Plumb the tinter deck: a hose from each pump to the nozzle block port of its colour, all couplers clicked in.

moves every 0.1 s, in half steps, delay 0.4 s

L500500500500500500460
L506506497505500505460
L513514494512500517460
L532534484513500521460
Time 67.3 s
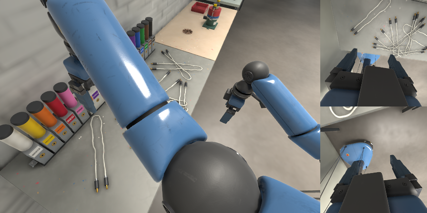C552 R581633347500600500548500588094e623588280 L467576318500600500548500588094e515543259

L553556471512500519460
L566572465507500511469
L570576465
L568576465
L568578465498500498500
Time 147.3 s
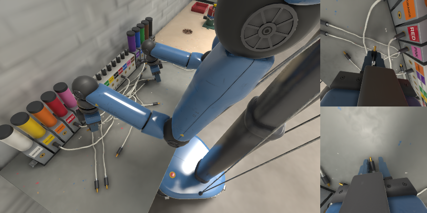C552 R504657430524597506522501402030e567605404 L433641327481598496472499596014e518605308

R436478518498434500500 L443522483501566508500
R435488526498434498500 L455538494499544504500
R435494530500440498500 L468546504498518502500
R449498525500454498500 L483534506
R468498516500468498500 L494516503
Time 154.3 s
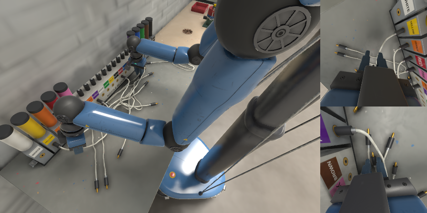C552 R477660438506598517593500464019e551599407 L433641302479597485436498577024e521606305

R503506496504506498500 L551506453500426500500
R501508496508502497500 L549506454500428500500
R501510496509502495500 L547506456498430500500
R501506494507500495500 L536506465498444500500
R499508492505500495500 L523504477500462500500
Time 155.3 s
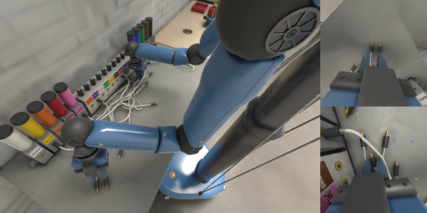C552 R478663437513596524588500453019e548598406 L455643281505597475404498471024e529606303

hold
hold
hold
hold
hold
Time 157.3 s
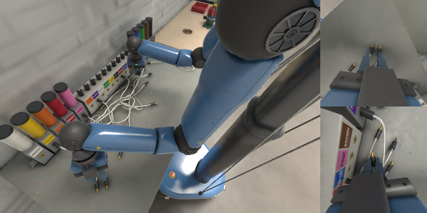C552 R473652431493596526597500524014e555601403 L451649280507596475405499469024e526606303

R482492484498430500500 L496538499
R481496490500440498500 L502520502
R479500497500452500500 L502508502500500500476
R486502500498470500500 L500504500
R492500499500488498500
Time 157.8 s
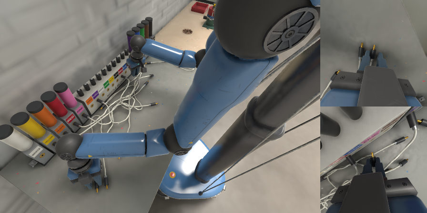C552 R468650426480597517566500576014e558602403 L446663279509596474405500469024e520606302

R496498501500496500500
R500500500
R502500500500500500500
hold
hold
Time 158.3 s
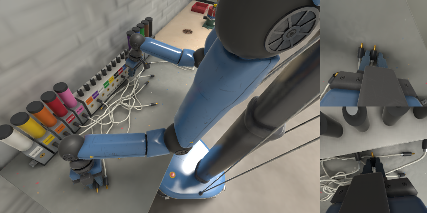C552 R465650426477597511545500589014e556602404 L446664279509596474405500468015e520606302

L502500500500500500500
hold
hold
hold
hold
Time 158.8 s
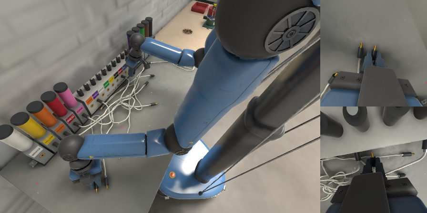C552 R465650426477597512545500589014e557602404 L446664279509596474405500469014e520606302

hold
L502500500
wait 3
R492500503500500498500 L500484502
R485498506 L499462504
R481498508 L495434507500502500500
R481498508 L491414511500510500500
R485500508 L478422515500534500500
R485500508500498502500 L464444517500558500500
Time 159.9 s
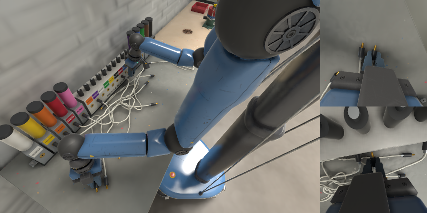C552 R463650427478597512545500589014e554601404 L446660280509596474405500469014e521606302

R485500508 L456470518500570500500
R481500510501500504500 L452490516500574500500
R466500516503500508500 L450498516500576500500
R453502524505500511500 L452500518500576500500
R456502522505500511500 L452500518498576500500
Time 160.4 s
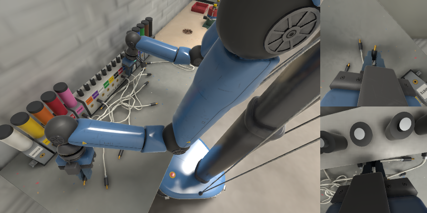C552 R461650428479597511544500590014e551600405 L439643284498596473400499507014e518605303

L448500519498576498500
R479500511503500506500 L444500521500576498500
R496498501500500502500 L442502523500576498500
R505498495500500500500 L448502521500576500500
R509498493 L456498516500576500500
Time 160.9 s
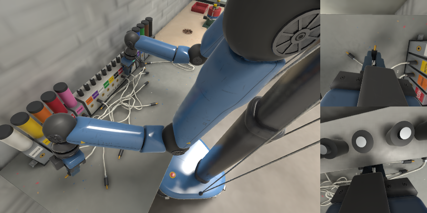C552 R459650429478597512544500590014e548598406 L428642287480596481430499572014e516605303

R509498495 L461494513500576500500
L459494513500576502500
L456502516500574502500
R509498493498500498500 L454514518500570500500
L462534515500546500500
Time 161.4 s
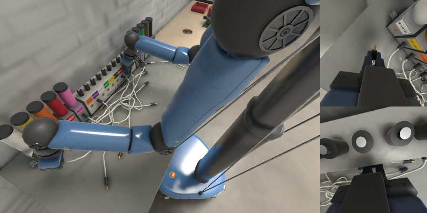C552 R459650429477597512545499590014e551600406 L413642293473596499495500600014e507603301

L473548511500520502500
L487536506
L498514502
L502502500500500500500
hold
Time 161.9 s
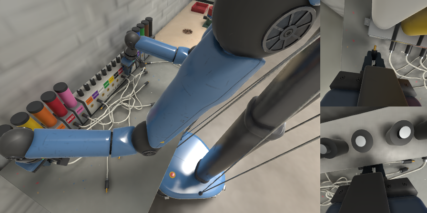C552 R459650429477597512545500589014e551600405 L402649297476596512544500590014e496599299

hold
hold
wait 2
L506494497
L508494497
hold
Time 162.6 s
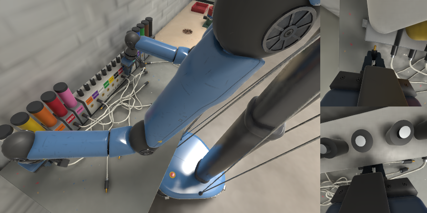C552 R459650429477597512545500589014e551600405 L401651298476596512545500589014e495598299

hold
hold
R511498493500500498510
hold
hold
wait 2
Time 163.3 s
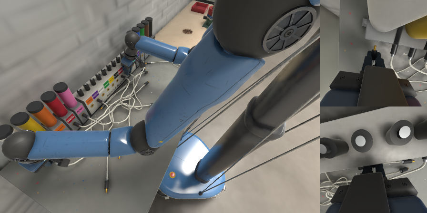C552 R459650429477597512545500589014e551600405 L401651298476596512545500589014e496598299

hold
L502498498
hold
R500492502
R504476499
R514464500500512498500 L496500502
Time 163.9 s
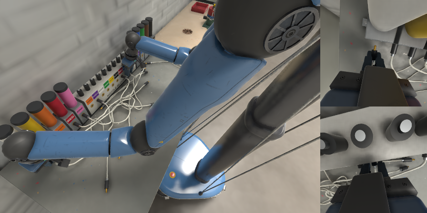C552 R460650428477597512545500589024e552600405 L402651297475596512545500589014e496598299

R528460511498538498500 L489498505
R533466522498562498500 L483498506
R530482528498572498500 L483498508
R524496533498576498500 L481500510500502502500
R524502533498578498500 L477500511
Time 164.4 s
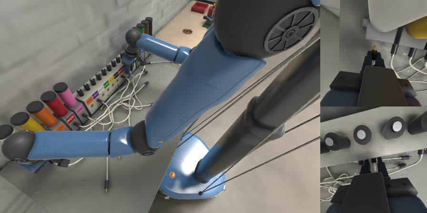C552 R462644429479597513551500586024e552600405 L401651298475596512545500589014e494598299

R524502533498578498500 L470498514501500504500
R523502535498578498500 L458500519503498510500
R519506536498578498500 L452500522506500513500
R515514538498576500500 L458500517
R511520537498568500500 L467500512503500510500
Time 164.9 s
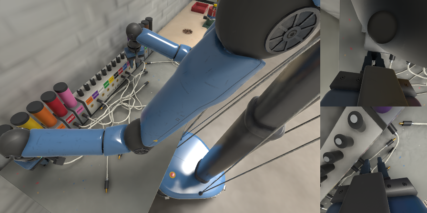C552 R470641437493598521595500532024e550599407 L397651300476596513545500589014e490595300

R504516530498554498500 L488498502501500504500
R501510520498536498500 L501496496498500500500
R501506510498518500500 L507496495
L509496495
R504498499
